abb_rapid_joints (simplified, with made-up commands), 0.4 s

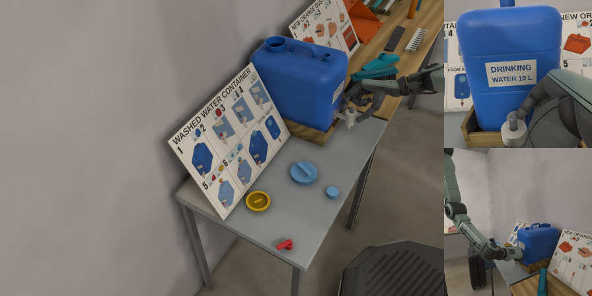R joints 45 7 52 69 -68 -66, 492 -94 92, 16 66 -73, 98 -3 18, 30, tips 20 23 148, 19 90 150, 8 52 89, -14 48 80. Torso joints 834. Camera -21 787 935, 59 -38 -71, -62 -77 -10
MoveAbsJ [44.9,7.1,52.5,69.0,-68.4,-65.8], v10, fine, tool0;
g_MoveTo 29.6;
Set_thumb [19.6,22.6,148.3];
Set_index [19.3,90.0,150.0];
Set_middle [8.2,52.5,89.0];
Set_ring [-13.7,48.3,79.9];
Set_torso [833.8];

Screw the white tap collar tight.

MoveAbsJ [40.7,12.1,52.4,57.7,-75.9,-73.8], v150, fine, tool0;
g_MoveTo 23.3;
Set_thumb [19.6,26.6,148.3];
Set_index [19.3,85.0,150.0];
Set_middle [7.4,52.2,88.9];
Set_ring [-13.7,48.3,79.2];
